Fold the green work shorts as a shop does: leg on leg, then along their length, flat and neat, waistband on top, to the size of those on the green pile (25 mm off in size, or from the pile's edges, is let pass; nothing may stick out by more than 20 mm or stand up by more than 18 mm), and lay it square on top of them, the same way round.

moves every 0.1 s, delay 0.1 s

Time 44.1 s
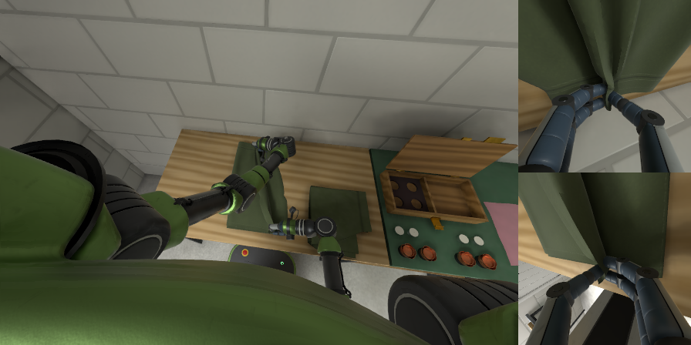C562 R517704285450587507586550488000t500492644i512506646m488506646e554647194 L501704396473584547408463514001t500512646i512494646m488495646e482638302

hold
hold
hold
R499499499 L499499499
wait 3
R500500498
R500500497500500499500t500523486i500482490m500482490 L499499500t500472483i500519489m500519489
R500499497t500505495i500499497m500499497 Lt500490493i500502496m500502496
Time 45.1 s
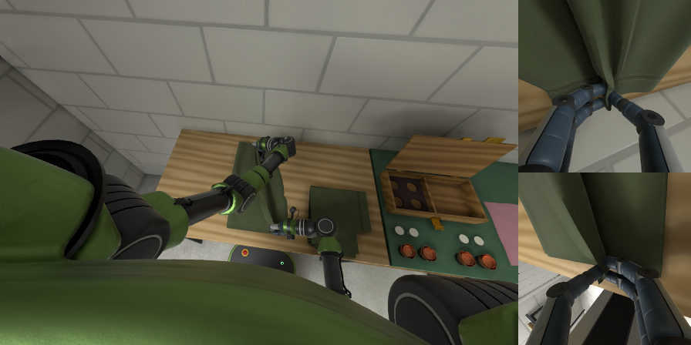C562 R517704285451587507586550488000t500492644i512506646m488506646e554647194 L501704396473584547408463514001t500512646i512494646m488495646e482638302

Rt500487501i500514501m500514501 L500499500500500499500t500508499i500486500m500485500
R500499498500500498500t500482502i500519501m500519501 Lt500514501i500482501m500481501
R500499498t500480503i500520502m500519502 Lt500517502i500482501m500480501
R500499499500500498500t500489502i500511501m500510501 L500499499500500499500t500511501i500489500m500489500
R500499499500500498500t500497500i500503500 Lt500503500i500497500m500497500
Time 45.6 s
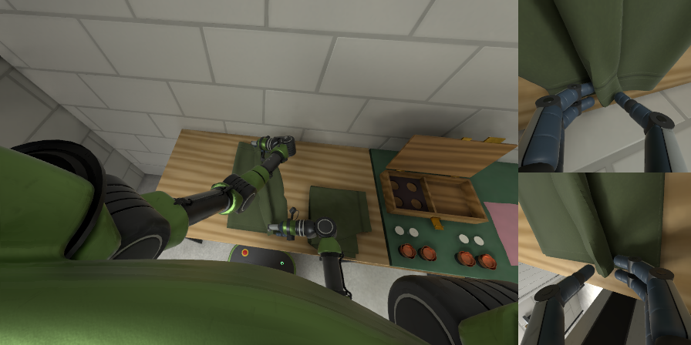C562 R517704284453588507587548487032t500475645i512524647m488524647e554647193 L501704396473584547408463514032t500525646i512476647m488476647e482638302

R500499500500500498500
R500499500500500498500m500499500 L500498498500500499500t500496499i500503500m500502500
R500499500500500498500t500501500 Lt500490497i500507498m500506498
R500499499500500498500 Lt500487496i500510498m500509498
L500499499500500499500t500491498i500507499m500507499
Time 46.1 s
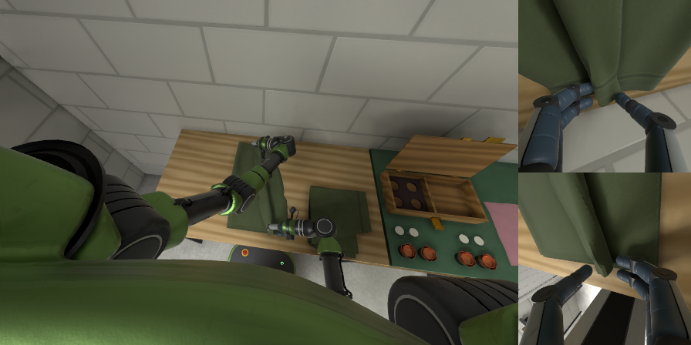C562 R518704284455589507588545487034t500474645i512525646m488525647e555647193 L501704396475585547407465514026t500521644i512478646m488478646e482638301

R500499499500500499500 Lt500497500i500503500m500503500
Lt500501502
Lm500500501
Lt500502501i500499501m500499501
hold
Lt500501501
Lt500501501
R499499500500500499500t500496500i500504500m500504500 Lt500501501
R498498501500499498500t500487500i500512500m500513500 L499498499499499498500t500509502i500492502m500491502
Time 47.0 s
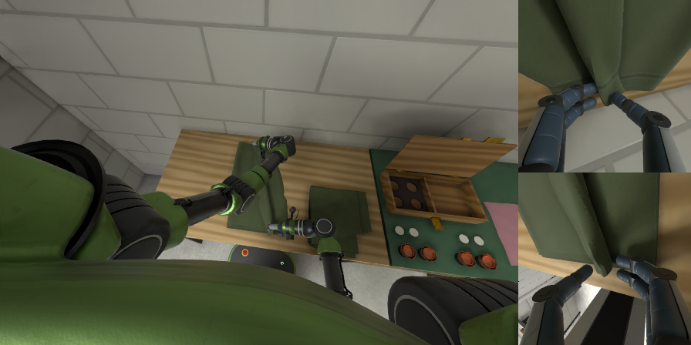C562 R518704284456590507589544487033t500474645i512525646m488524647e555647193 L501704396475585546407465514019t500518645i512482646m488482646e482638301

R497496503501499496500t500479500i500520500m500521500 L499496498498499497500t500524502i500477502m500477502
R496495505502499495500t500475500i500525500m500525500 L499495497497499495500t500533500i500468500m500468500
R495494507503500493500 L499495497496499495500t500528499i500472499m500473499
R494494509503500493500 L498495496495498494500
R493493509503500492500 L498495496494498493500
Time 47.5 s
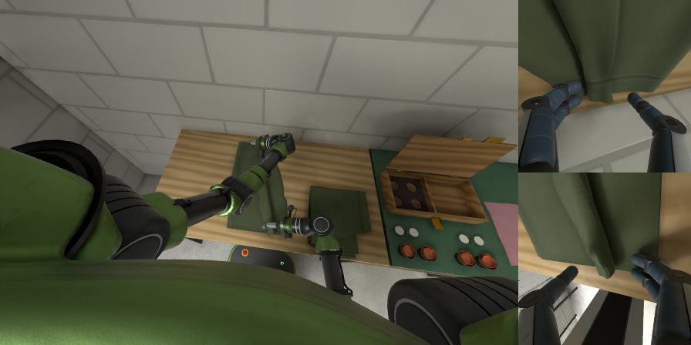C562 R517703286461592508591539489082t500450646i512549647m488548647e558647194 L501703395479587543405470513075t500547646i512455648m488455647e480639300

R493494510503499491500t500499500 L498495496494498492500
R493493512504499490500 L498495496493498492500
R493494513504499490500 L498496495493498492500t500501500m500499500
R492495513504500490500 L498496495493498492500
R492496513504500490500 L499496495493498491500
